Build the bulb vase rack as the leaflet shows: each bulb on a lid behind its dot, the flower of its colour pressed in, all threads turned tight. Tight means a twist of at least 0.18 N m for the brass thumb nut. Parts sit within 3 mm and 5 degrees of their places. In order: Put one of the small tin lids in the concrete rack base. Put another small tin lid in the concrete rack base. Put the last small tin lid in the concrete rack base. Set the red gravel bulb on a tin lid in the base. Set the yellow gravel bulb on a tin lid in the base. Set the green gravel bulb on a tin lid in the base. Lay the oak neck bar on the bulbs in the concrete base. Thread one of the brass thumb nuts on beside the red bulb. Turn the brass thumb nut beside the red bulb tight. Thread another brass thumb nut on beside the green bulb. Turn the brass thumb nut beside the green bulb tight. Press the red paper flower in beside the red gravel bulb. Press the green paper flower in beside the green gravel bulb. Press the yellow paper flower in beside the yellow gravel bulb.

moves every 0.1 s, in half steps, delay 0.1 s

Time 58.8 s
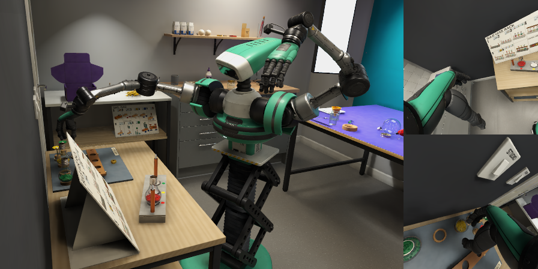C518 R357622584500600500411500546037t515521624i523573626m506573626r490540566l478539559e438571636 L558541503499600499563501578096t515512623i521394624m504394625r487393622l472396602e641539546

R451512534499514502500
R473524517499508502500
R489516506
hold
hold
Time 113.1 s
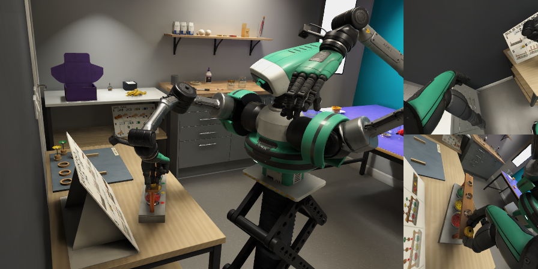C518 R465626496500600499506501600029t515525624i523569626m506569625r490540565l478540558e484562550 L561541432499600499578501562096t515512623i521394624m504394625r487393622l472396602e651539456

R500498500502388500500
R500500498500388500500
R500500500500388500500l500499501
R502500500500390500500e491466565
R502498500500390500500t499500500
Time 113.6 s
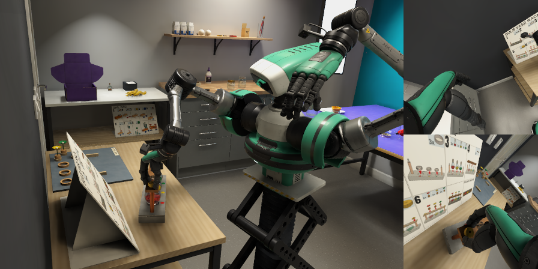C518 R465626496500600500417500556029t516525624i523569626m506569625r490540566l478539559e482552563 L561541432499600499578501562096t515512623i521394624m504394625r487393622l472396602e650539456

R502498500500390500500
R502500502500390500500
R502502502500388500500e486508605
R502500502498396500500
R502500502498434500500
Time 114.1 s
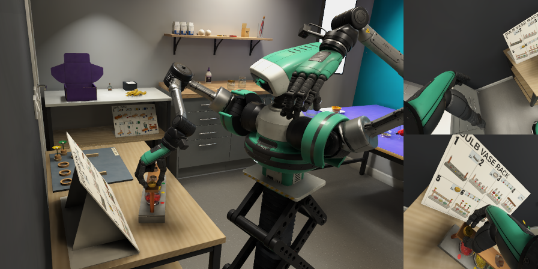C518 R465626496499600501409500459029t515525624i523569626m506569625r490540566l478539559e478552588 L560541432499600499578501562096t515512623i521394624m504394625r487393622l472396602e651539456

hold
hold
hold
hold
Rt500502500i500496500m500498500
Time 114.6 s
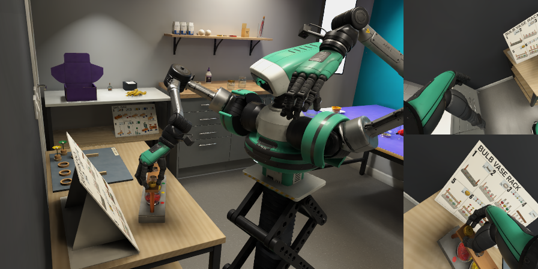C518 R465627496499600500413500450029t515525624i523569626m506569625r490540566l478539559e477553591 L561541432499600499578501562096t515512623i521394624m504394625r487393622l472396602e651539456

R500498500500502498500t500505500i500494500m500495500
R500498498500504500500i500494500
R500500498500506500500t500504500i500495500m500495500
R500500500500510500500t500501500i500498500m500500499
R498500500500522500500t501505499i500497499m500499499r500500499l501501499
